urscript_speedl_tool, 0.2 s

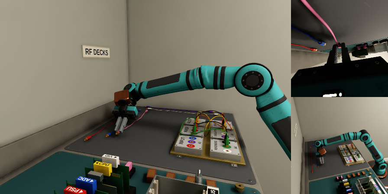R -123 308 799, -24 63 -74, 95 0 -31, 12. Base. Camera 342, 0 19 98, 100 1 0

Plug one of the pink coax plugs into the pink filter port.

speedl(in_tool([-0.135, 0.076, -0.196, 0.33, 0.34, 0.26]), a=5)
rq_move(254)
set_base([0.000, 0.000, 0.00])
